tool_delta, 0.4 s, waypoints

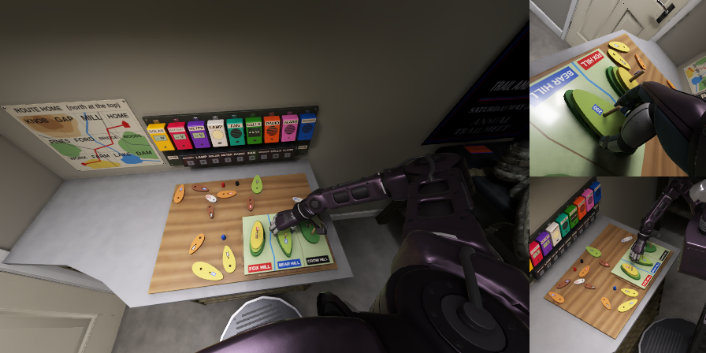R 69 630 260, 0 100 1, -99 0 -15, 45, tips 13 9 104, 18 67 105, 3 68 105, -10 67 102, -24 63 92. Base. Head -17 50. Camera 683, 0 77 64, 100 0 0

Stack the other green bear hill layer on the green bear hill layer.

R500500501500500500516t500491500i500510500m500510500r500510500l500512500 B500500500
